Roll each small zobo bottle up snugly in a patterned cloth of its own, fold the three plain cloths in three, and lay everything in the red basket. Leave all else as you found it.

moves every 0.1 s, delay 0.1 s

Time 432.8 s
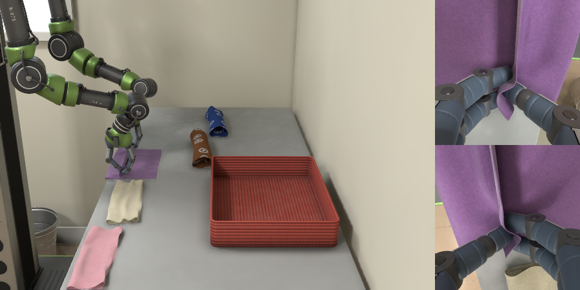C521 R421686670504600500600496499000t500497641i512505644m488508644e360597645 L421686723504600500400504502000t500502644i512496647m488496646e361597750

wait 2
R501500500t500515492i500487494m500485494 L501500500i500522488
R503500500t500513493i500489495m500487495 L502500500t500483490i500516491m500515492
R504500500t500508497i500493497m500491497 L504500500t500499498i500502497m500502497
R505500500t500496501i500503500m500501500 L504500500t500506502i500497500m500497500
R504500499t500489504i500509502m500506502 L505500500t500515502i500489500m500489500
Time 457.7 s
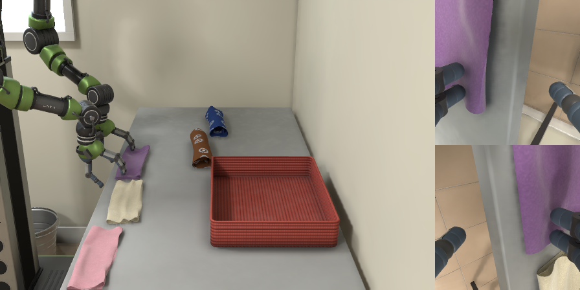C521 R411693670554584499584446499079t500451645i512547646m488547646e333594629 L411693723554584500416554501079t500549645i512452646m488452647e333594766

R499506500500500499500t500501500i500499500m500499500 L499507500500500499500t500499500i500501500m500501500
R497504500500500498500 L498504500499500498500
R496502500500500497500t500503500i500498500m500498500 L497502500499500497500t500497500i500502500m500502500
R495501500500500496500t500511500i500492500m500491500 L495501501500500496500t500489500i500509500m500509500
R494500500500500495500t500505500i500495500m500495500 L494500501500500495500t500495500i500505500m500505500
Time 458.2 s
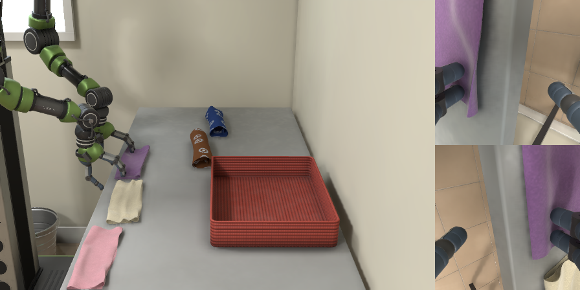C521 R411695670556583499583444499077t500453645i512547646m488548646e333594629 L411695723557582499418557501077t500547645i512453646m488452646e334594766

R494500500500500495500t500502500m500495500 L494500501500500495500t500498500i500505500m500505500
R494500500500500495500t500507499i500493500m500493500 L494500500500500495500t500499500i500505500m500505500
R494500500500500494500t500501500i500497500m500496500 L494500500500500495500t500499500m500505500
R494499500500500494500t500503500i500495500m500495500 L494500500500500494500t500496500i500505500m500505500
R494500500500500494500t500502500i500498500m500498500 L494500500500501494500t500497500i500505500m500505500
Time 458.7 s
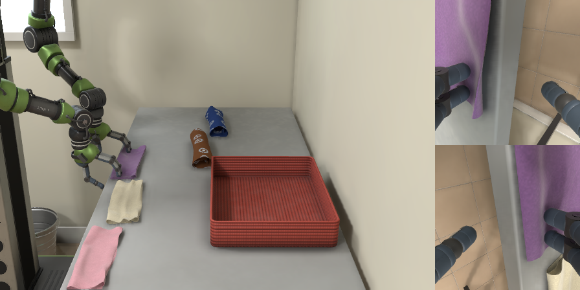C521 R409695670562579499579438499063t500462645i512541646m488542646e332593626 L409695723562579499421562501067t500541645i512458646m488457646e332593769

R495499500500500495500t500511499i500492500m500492500 L495500500500500494500t500495500i500505500m500505500
R494500500500500495500t500502500i500497500m500497500 L495499500499500495500t500497500i500505500m500505500
R494499500500500495500t500502500i500495500m500495500 L495499500500500495500t500496500i500505500m500505500
R494500500500500494500i500496500m500495500 L494500501500500495500t500497500i500505500m500505500
R494499501500500494500t500503500i500495500 L494500500500500494500t500495500i500505500m500505500
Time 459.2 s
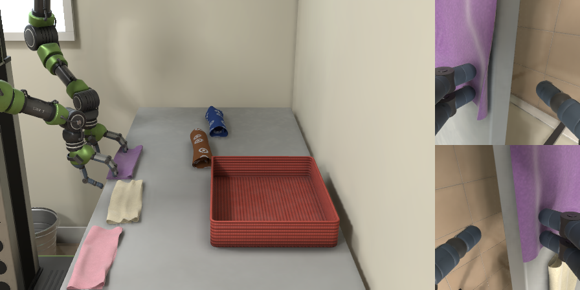C521 R407695670568573499573432499053t500466645i512536647m488537646e331592622 L407695723568573499427568501055t500535645i512464647m488463646e331592773

R494500500500500494500i500495500m500495500 L494500500500500494500i500505500m500505500
R495500500500500495500t500504500i500495500m500495500 L495500500499500495500t500496500i500505500m500505500
R495500500500500495500i500495500m500495500 L495500500500500495500i500505500m500505500
R496499500t500504500i500495500m500495500 L496499501t500496500i500505500m500505500
Ri500495500m500495500 Li500505500m500505500
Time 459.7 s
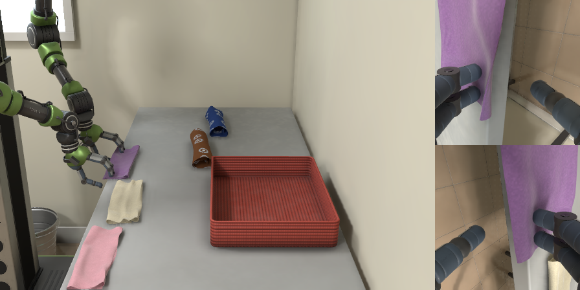C521 R405694670574568499568426499044t500470645i512531647m488532647e332591618 L405694723574568499432574501045t500530646i512468647m488468647e332592777

R499498500t500504500i500494500m500495500 L499498501t500495500i500505500m500505500
R500497500i500494500m500495500 L500498500i500506500m500505500
R501497500t500504501i500494500m500495500 L501497500t500495500m500505500
R501497500t500504501i500494500m500494500 L501497500i500506500m500505500
R502497500t500505500i500494499m500494500 L501497500t500495500i500506500m500506500
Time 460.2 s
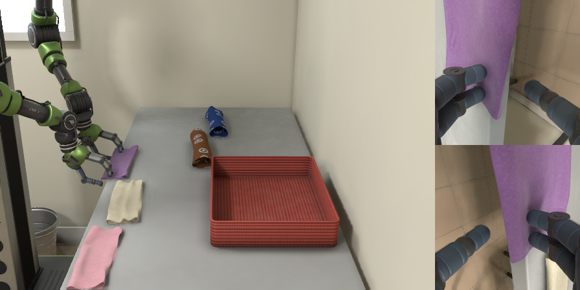C521 R404694670574567499567426499035t500475645i512526647m488527647e332591616 L404694723574567499433574501035t500525646i512473647m488472647e332591778

R501497500i500494500m500494500 L502497500i500506500m500506500
R502497500t500505499i500493499m500494499 L502497500t500495500i500507499m500506500
R502497500t500504500m500494500 L502497500i500507499m500506499
R502496500t500505500i500493499m500494499 L502496500t500495500i500507499m500506499
R502496500t500504500m500495500 L502496499i500506500m500506500
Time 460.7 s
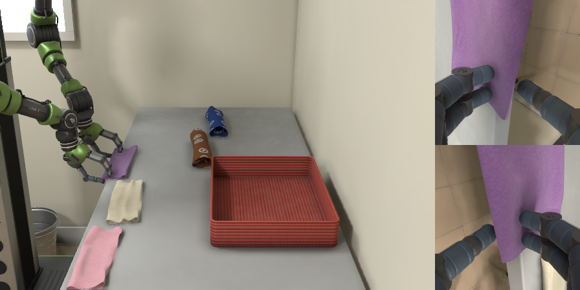C521 R405692670574567499567426499020t500482645i512519647m488520647e332591616 L405692723574567499433574501021t500518646i512480647m488479647e332591778

R502496500t500505500i500495500m500494500 L503496499t500495500i500506500m500505500
R503496500i500495500m500495500 L503495499i500505500m500505500
R503495500t500505500i500495500m500495500 L503495500t500495500i500506500m500506500
R503495500t500505500i500495500m500494500 L503495500t500495500i500506500m500505500
R502495500t500505500i500495500m500495500 L502496500t500495500i500506500m500505500
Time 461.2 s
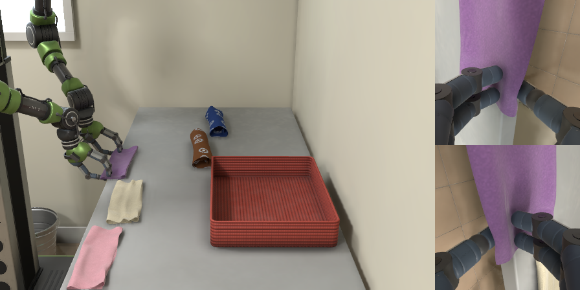C521 R406691670574567499567426499006t500489645i512511647m488512647e331591617 L406690723574567499433574501007t500511646i512488647m488487647e331591778

R501496500t500505500i500495500m500494500 L501496500t500495500i500506500m500506500
Rt500505500i500495500m500494500 Lt500495500i500506500m500506500
R500498500t500505500i500494500m500494500 L500498500t500494500i500507499m500506500
Rt500506499i500493499m500493499 Lt500494499i500508498m500507499
Rt500504498i500494498m500494498 L500499500t500498499i500505498m500508499
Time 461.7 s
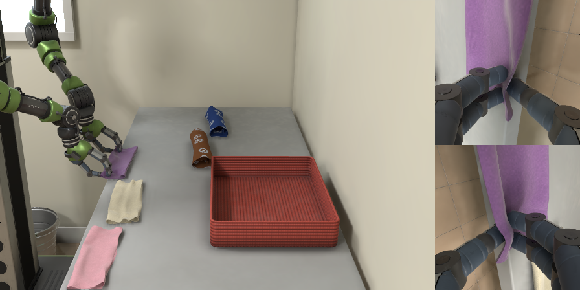C521 R407689670574567499567426499000t500493647i512507648m488507648e330591617 L407689723574567499433574501000t500507647i512492649m488492648e331591778

Rt500515492i500488494m500487494 Lt500490496i500510496m500508497
Rt500525485i500480489m500479489
Rt500530480i500476486m500475485
Rt500530481m500475486 Lt500489495m500507496
Li500510496m500508496
Rt500529482 Lt500488494i500511495m500509496
Lt500487494i500512495
Lt500487494m500510496
R499496499 L500496500t500486493i500513494m500511495
R499491499 L499491500t500485493
R499484500500500501500 L499484500500500501500i500514494m500512495
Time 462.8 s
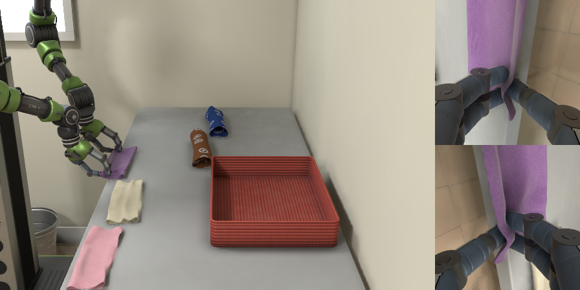C521 R407689670574567499567426499000t500495646i512505647m488505647e330590616 L407689723574567499433574501000t500506646i512493648m488494648e330591778

R500478500500500502500 L499478501500500502500t500487494i500512495m500510495
R502473500500500503500 L502473501500500503500t500486493m500511495
R505470499500500504500 L505470500500500504500i500513494
R509469499500500504500 L508469500500500504500t500485493i500514494m500512495
R512469499500500505500 L511470500500500505500t500484492m500513494
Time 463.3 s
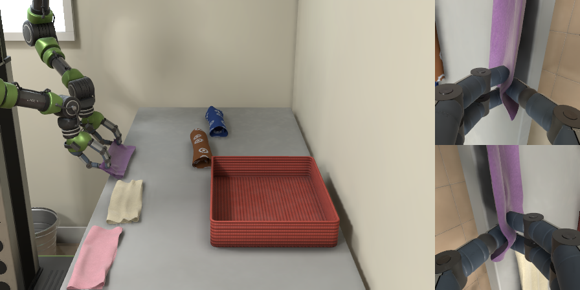C521 R407681670572569499569428499000t500495646i512505647m488505647e327589615 L407680723572569499431572501000t500506646i512493648m488494648e327590780

R514470499500500505500 L514470500500500505500t500483491i500515493
R516470500500500505500 L516471500500500505500t500482491i500516493m500514494
R517471500500500505500 L517471500500500505500t500482490i500516492m500515493
R518472500500500505500 L518472500500500505500t500481490i500517492
R519473499500500505500 L520472500501500505500t500480489m500516492
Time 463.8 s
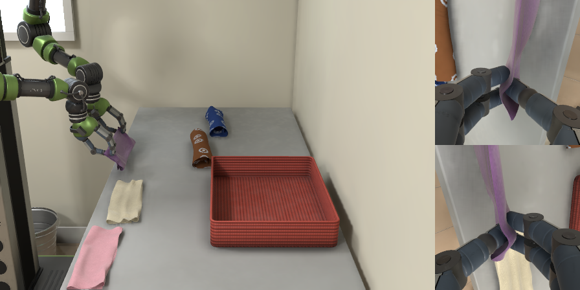C521 R412669670567574499574433499000t500495646i512505647m488505647e324589619 L412669723567574499426567501000t500505646i512494648m488494648e324590776

R521474499500500504500 L521473500501500504500i500518491m500517492
R522475499500500504500 L522475500501500504500t500479488
R523476499500500504500 L523476500500500504500t500478487i500519490m500518491
R524477499500500505500 L524477500500500505500i500520490
R525478499500500505500 L525478500500500505500t500477487m500519491
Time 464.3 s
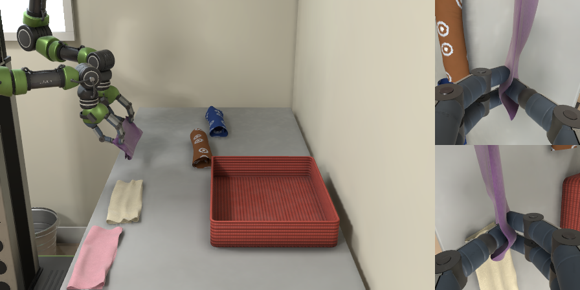C521 R421658670562578500578438499000t500495645i512505647m488505647e326592627 L420658723562578499422562501000t500505646i512494648m488494647e327592768

R526479499500500504500 L526479500500500505500t500476486i500521489m500519490
R526480499499500504500 L527480500500499504500m500520490
R526482499499500504500 L526481499500500504500t500475485i500522488m500521489
R524484499500500504500 L524484500501500503500t500474484
R520487499500500503500 L520487500501500503500i500523487m500522488
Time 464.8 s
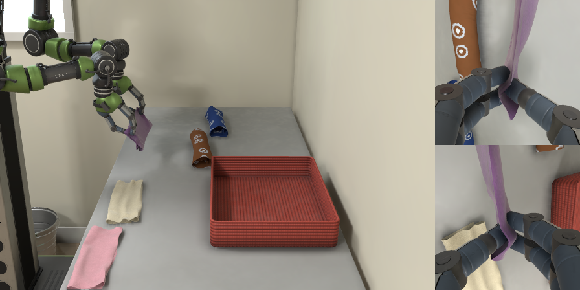C521 R431650670557582499582443499000t500495645i512505647m488505647e335595634 L431650723557582499418557501000t500505646i512494648m488494647e336595761

R515490499 L515491500t500473483i500524487
R509494499 L509494500m500523488
Lt500472481i500525486m500523487
hold
hold
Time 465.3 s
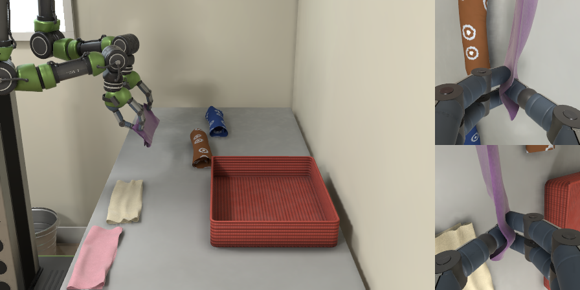C521 R437647669555584500584445499000t500495645i512505647m488505647e341596638 L437647723555584499416555501000t500505646i512494648m488494647e342596757

Lt500472482
hold
hold
hold
R499499500
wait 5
B501499500
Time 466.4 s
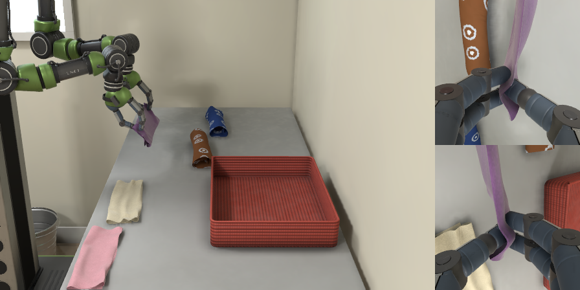C521 R437647670555584500584445499000t500495645i512505647m488505647e341596638 L437647723555584499416555501000t500504645i512494647m488494647e342596757

B504495500
B510487500
B516479500
B522472500
B527465500
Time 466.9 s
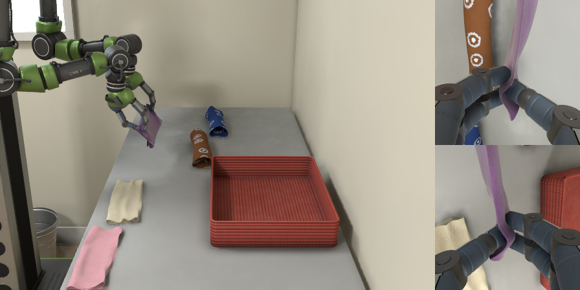C521 R441646664555583499583445499000t500495645i512505647m488505647e345596633 L441646717555584499416555501000t500504645i512494647m488494647e346596752

B531459500
B535455500
B538451500
B540447500
B542445500
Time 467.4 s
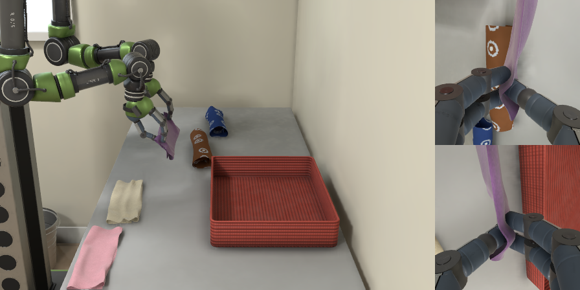C521 R460647640555584499584445499000t500495645i512505647m488505647e362596611 L460647693555584499416555501000t500504645i512494647m488494647e363596730

B543445499
B543445499
B542445500
B540447500
B537451500
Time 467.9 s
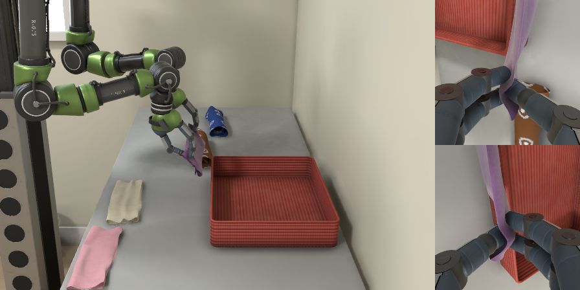C521 R483647610555584500584445499000t500495645i512505647m488505647e385596582 L483647663555584499416555502000t500504645i512494647m488494647e386596701

B534455500
B531460500
B526466500
B521473500
B516480500
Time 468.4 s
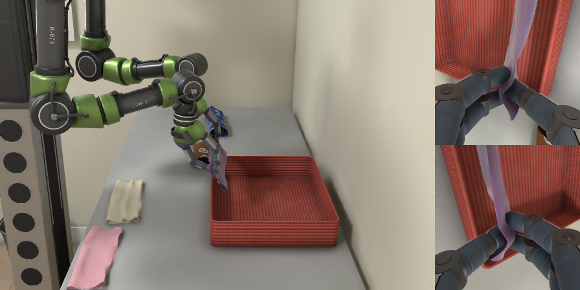C521 R500647588555584500584445499000t500495645i512505647m488505647e402596559 L500647641555584499416555502000t500504645i512494647m488494647e404596678

B510488500
B504495500
hold
hold
hold
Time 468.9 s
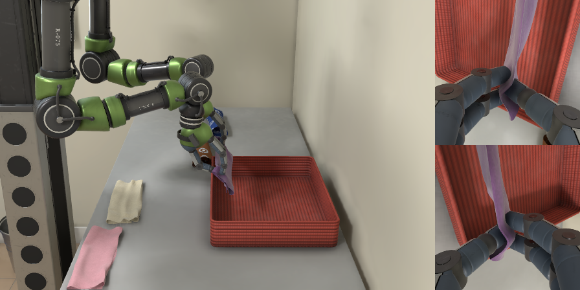C521 R503647584555584500584445499000t500495645i512505647m488505647e407596553 L503647637555584499416555502000t500504645i512494647m488494647e408596672

hold
hold
hold
hold
hold
